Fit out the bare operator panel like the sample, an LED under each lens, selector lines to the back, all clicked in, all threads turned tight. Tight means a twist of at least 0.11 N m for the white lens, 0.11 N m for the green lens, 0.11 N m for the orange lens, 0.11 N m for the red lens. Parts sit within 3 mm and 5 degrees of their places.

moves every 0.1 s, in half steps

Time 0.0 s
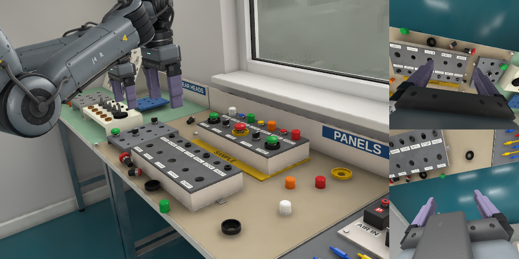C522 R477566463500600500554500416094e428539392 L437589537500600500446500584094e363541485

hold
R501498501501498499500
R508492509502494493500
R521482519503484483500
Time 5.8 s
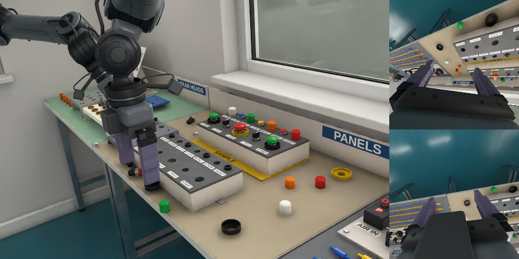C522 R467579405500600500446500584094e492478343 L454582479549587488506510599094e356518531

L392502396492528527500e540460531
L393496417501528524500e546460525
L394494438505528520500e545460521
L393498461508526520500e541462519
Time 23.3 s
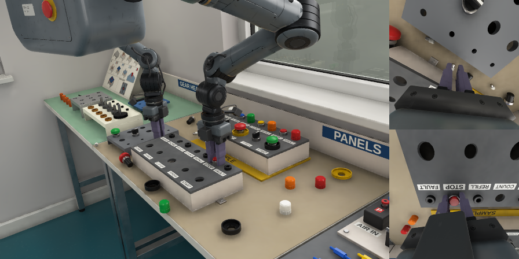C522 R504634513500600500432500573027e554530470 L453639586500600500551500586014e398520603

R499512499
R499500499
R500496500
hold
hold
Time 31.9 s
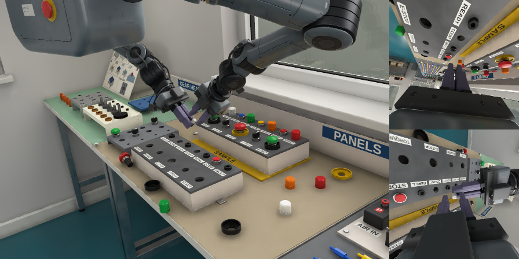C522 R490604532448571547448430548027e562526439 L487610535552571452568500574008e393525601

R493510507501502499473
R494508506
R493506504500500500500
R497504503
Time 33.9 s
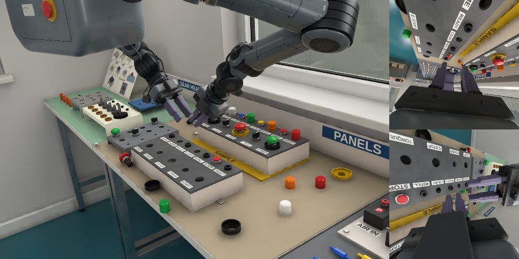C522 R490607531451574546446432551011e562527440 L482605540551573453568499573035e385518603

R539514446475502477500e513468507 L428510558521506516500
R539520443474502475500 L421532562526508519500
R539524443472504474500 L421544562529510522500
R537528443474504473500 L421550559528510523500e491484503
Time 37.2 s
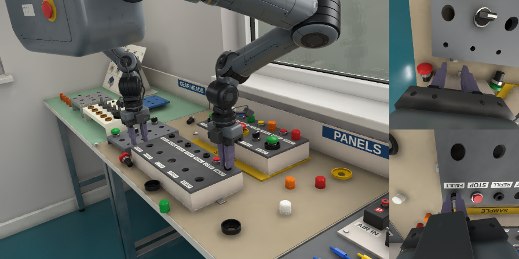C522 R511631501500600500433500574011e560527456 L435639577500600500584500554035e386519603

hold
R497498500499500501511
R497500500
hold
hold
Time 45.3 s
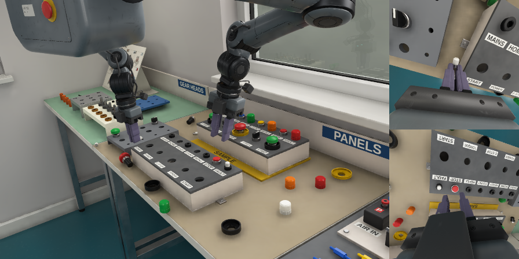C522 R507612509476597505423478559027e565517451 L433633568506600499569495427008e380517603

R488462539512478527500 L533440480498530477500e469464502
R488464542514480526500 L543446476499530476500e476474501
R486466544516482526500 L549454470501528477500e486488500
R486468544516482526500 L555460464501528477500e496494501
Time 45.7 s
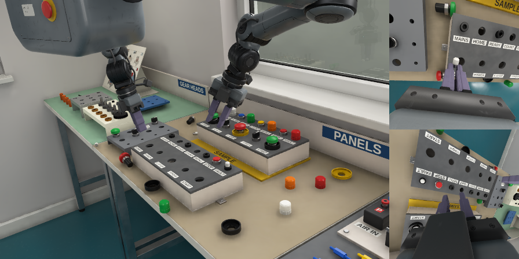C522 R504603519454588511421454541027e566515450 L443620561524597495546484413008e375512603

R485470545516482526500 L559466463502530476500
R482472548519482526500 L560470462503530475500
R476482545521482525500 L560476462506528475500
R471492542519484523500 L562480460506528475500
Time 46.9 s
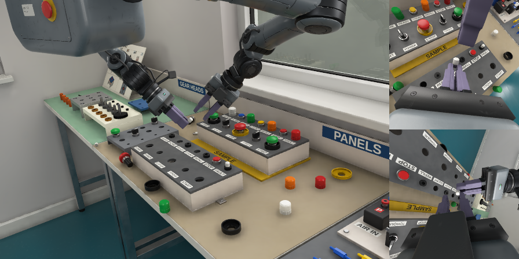C522 R494601533431571516431429516027e563521456 L484610536567573485481498402008e391525601

L529500481506510486500
hold
L499500501
hold
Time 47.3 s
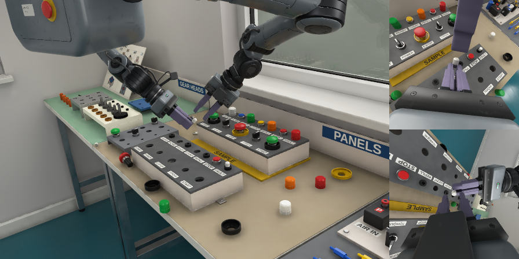C522 R494601533431571516431429516027e563521456 L486610534569570484478500403008e393527600

hold
R494506500499500499500 L500500500
R487514501
R483516502
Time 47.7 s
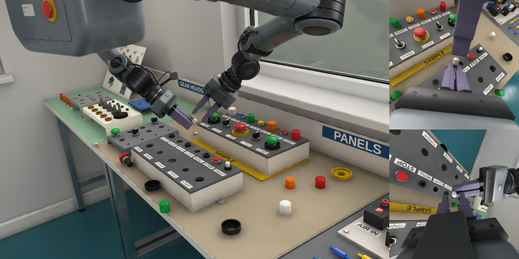C522 R492603533431571515431430516027e562522457 L486610534569571484478500402008e393527600

R484516504501500499500
R489514503
R490512501500500500473
R491510503
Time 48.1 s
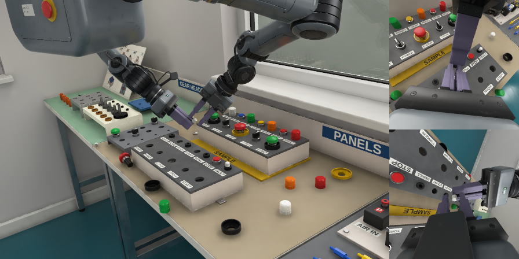C522 R490605533432571516430430516027e561524458 L486610534569571484478500402008e393527600

R493506501
R497504500
hold
R500500500
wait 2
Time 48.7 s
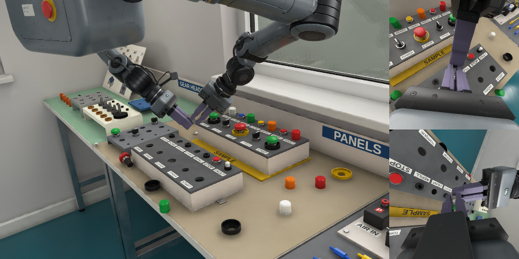C522 R489606534432571516430430516012e561525459 L486610534569571484478500402008e393527600

hold
L500500500500500500514
hold
hold
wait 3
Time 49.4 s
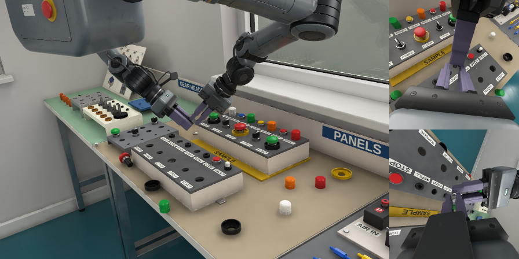C522 R489606534432571516430430516012e561525459 L486610534569571484478500402022e393527600

L491490503
L477474505e479478509
R502506496497502491500 L456466515500498503513e459466512
R507514485493502479500 L440466524497494508500
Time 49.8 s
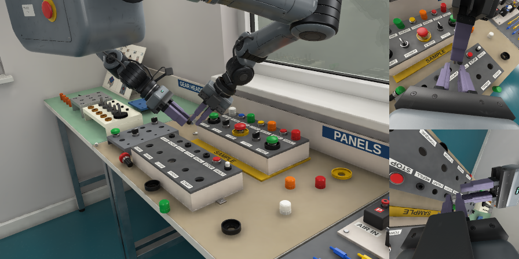C522 R490607533434573515429432517012e561524459 L481605536569571485478500402022e388523602

R510522479491502470500 L426480538494492514500e415460501
R513526479489502469500 L415500553493488518500e401462492
R510528482489502469500 L411514563492484521500e407460487
R510530485491502467500 L411520566492484524500
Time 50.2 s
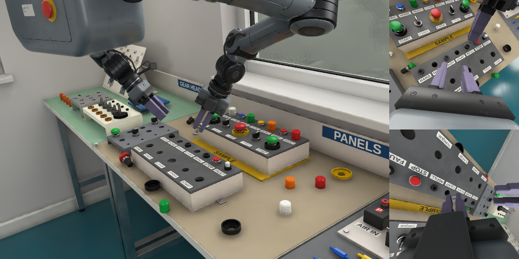C522 R492611529450586511417448522012e560523463 L466604545562578486486494401035e368514601

R512530489491504467500 L411522566492484524500
R512532489491504467500 L412526567494482522500
R510532487491502467500 L412528565494482522500
R510532487491502467500 L412530565494482522500
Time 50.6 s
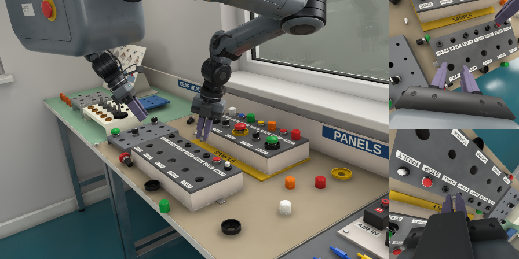C522 R494619526475597505407475527012e557523472 L443610561547587490503486401035e353506595

R512530492492504466500 L414530566497482523500
R510530493492504466500 L414532566497482523500
R506522494494502473500 L415536565497482523500
L415538565499480523500
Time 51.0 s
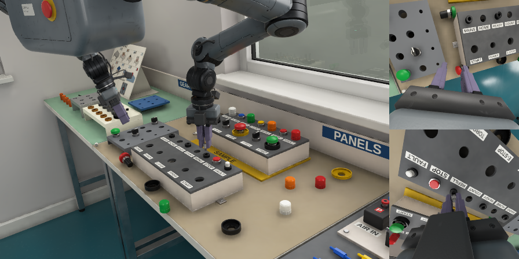C522 R496625524499600500405499530012e549525483 L424617575533594492519485403035e344502590

R503502500 L417538563499480523500
L417540563498480521500
R500500500 L417544563501480521500
L417548560501480521500
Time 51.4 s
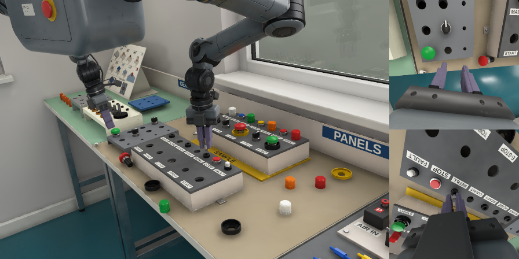C522 R497625525500600500405500530012e549525483 L405626589518598496536489407035e342502589

L421550559502480520500
L427552556504480521500
L435552548504482518500
L452546537503486514500
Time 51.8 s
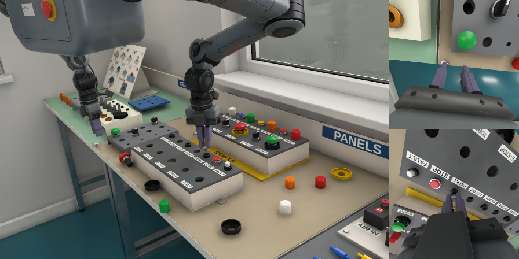C522 R497625524500600500405500530012e549525483 L389637602504600499551497414035e345505591

L468532522501492510500
L487514510
hold
hold
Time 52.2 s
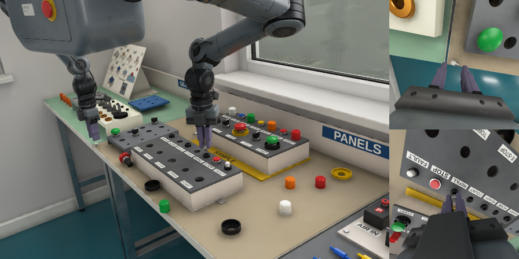C522 R497625524500600500405500530012e549525483 L385642605500600499554500416035e348508592

hold
hold
R499508499
R497514497e496502504
R497518497
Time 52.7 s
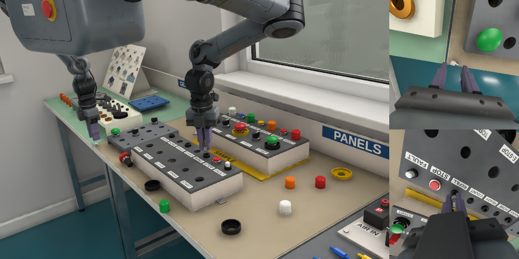C522 R497627524500600500405500530012e549526484 L385641605500600500554500416035e348507592

R499516501
R500518500
R500520500
R500520500
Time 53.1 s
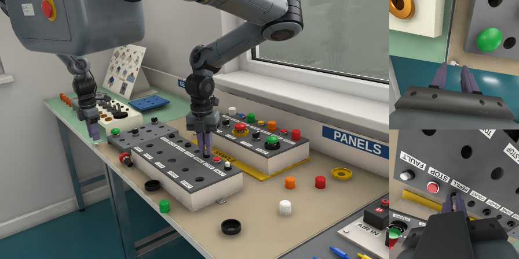C522 R496630524500600500405500530012e548527484 L385641605500600500554500416035e348507592

R499522499
R499524499
hold
hold
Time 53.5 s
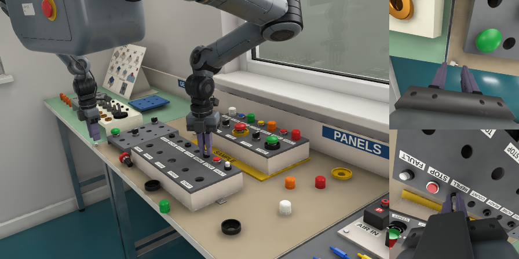C522 R496631524500600500404500530012e547527484 L386642604500600500554500416035e348508593

hold
R499508499
R499498499
R499496499
hold
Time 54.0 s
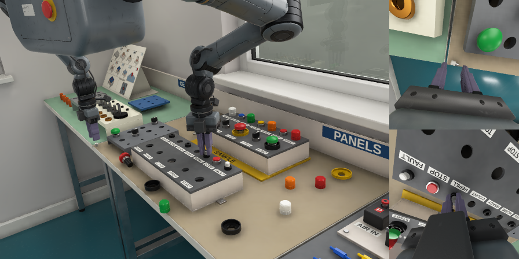C522 R496631524500600500405500530012e548527484 L385641605500600500554500416035e348508592

hold
hold
R499498499500500500511
R499500499
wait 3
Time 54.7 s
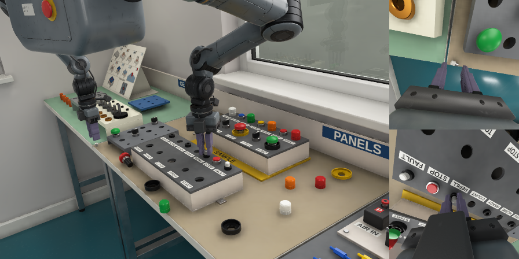C522 R496631524500600500405500530022e548527484 L385641605500600500554500416035e348507592

hold
hold
hold
R500492500 L501510499
R500482500 L501522499
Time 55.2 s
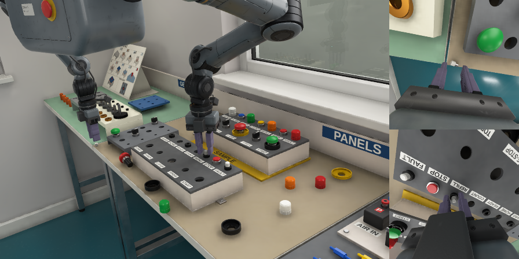C522 R496630524500600500405500530023e548527484 L385642605500600500554500416035e349508593

R503470500 L501534499
R503464500 L500538500501500501465
R500468500 L500528500
R500478500 L500514500
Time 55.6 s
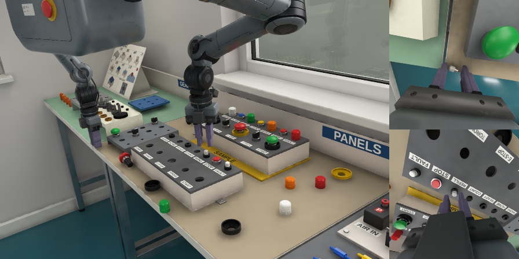C522 R496623524500600500405500530023e550524484 L385650604499600500554500416027e353512594

R500488500 L499506501
hold
hold
hold
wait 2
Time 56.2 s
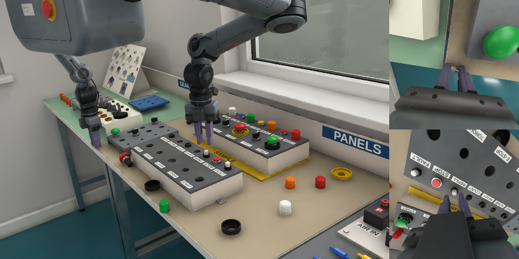C522 R496622524500600500405500530023e550523484 L385650604499600500554500416022e353513594

L500478500
L500458500501502499500
R499500501 L499458501500514500500
L499470501499526499500
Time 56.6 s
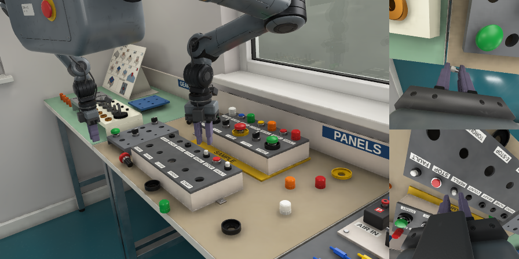C522 R496622524500600500405500530023e550523484 L385642604500600500547500412022e349509593

L503478500499534499500
L501482499500536500500
L501482499500536500500
L501482499500536500500
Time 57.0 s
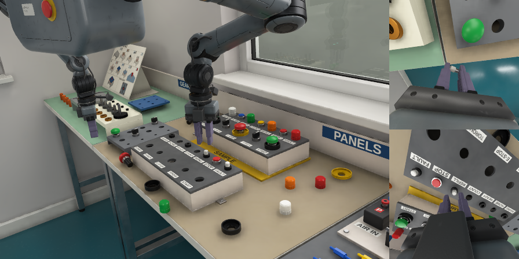C522 R496622524500600500405500530023e550523484 L386639604500600500525500403022e346506591

L500484497500538500500
L502486496500538500500
L507490493500536500500
L509498492500536500500
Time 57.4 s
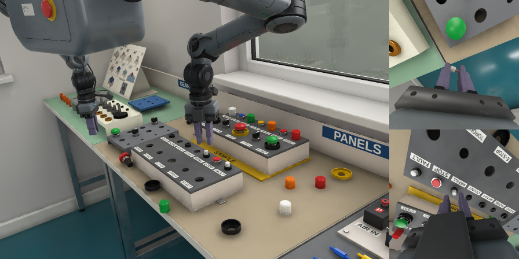C522 R496622524500600500405500530023e550523484 L387635603500600500493500400022e344504591

L509506492500536500500
L504514493500536500500
L503518497500538500500
L501520499500536500500
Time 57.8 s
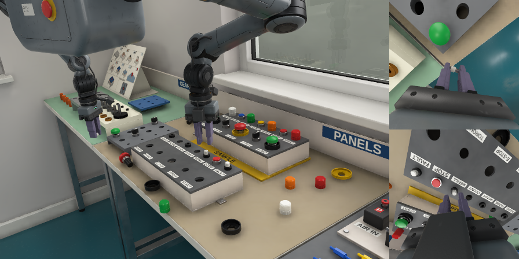C522 R496622524500600500405500530023e550523484 L388638602500600500469500405022e346506592

L501528499500528500500
L500538497500520500511
L500548500
L500548500e536526515
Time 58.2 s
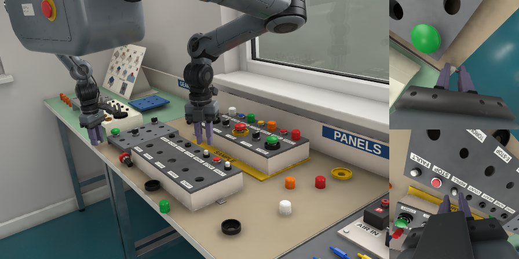C522 R496622524500600500405500530023e550523484 L388646602500600500454500411023e351511594

L500530500e522516509
hold
hold
hold
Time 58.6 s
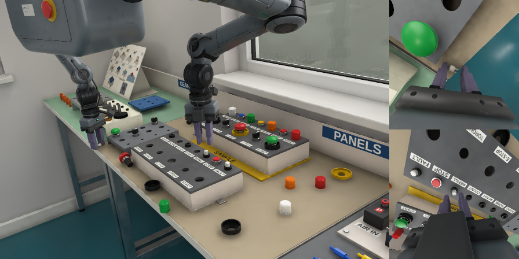C522 R496622524500600500405500530023e550523484 L388650602500600500454500411033e354513595

hold
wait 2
L500480500
L500462500500500500493
L497454500500498500500
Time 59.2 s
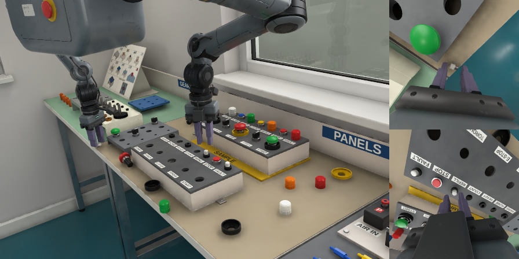C522 R496622524500600500405500530023e550523484 L388647602501600500454500411033e352510594

L497456497500492500500
L493474493500480500500
L489496488500472500500
L489508486499468501500
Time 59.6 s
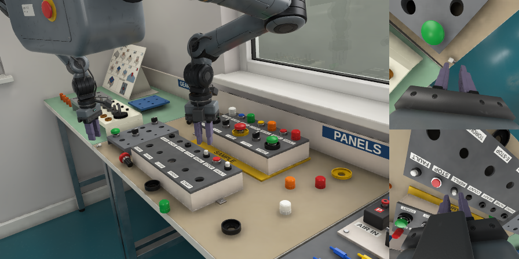C522 R496622524500600500405500530023e550523484 L386640600500600500466501406026e346506592

L490510487500464500500
L493508493500444500500
L496502498500422500500
L500500500500410500500
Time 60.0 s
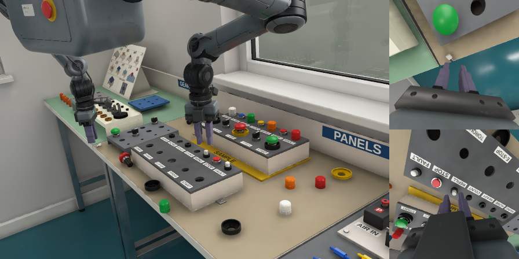C522 R496622524500600500405500530023e550523484 L385641599500600500509500400026e346507591

L500500500500408500500
L500500500500410500500
L500500500500416500500e501498501
L500500500500448500500
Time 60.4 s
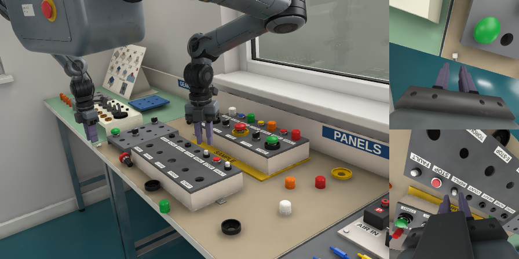C522 R496622524500600500405500530023e550523484 L385641598500600500569500428026e345508591

L501500501500482500500
hold
hold
L503506500500498500500
